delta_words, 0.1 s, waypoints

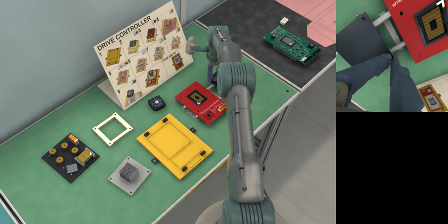R 197 1233 1110, 0 100 0, -100 0 6, 4. Base. Camera 1273, 0 80 60, 100 -1 0

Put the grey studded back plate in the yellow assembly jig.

R left 3 up 59 near 4 tipaway 1 ccw 1 close 4 B500500500
